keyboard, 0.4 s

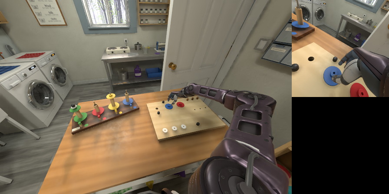R 180 484 530, -33 94 -12, -35 -1 94, 20, tips 12 17 105, 13 62 106, 5 36 62, -8 34 55, -18 33 50. Base. Head -32 39. Camera 550, 0 64 77, 100 0 0

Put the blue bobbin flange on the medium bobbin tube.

> d5 f9 s1 x1
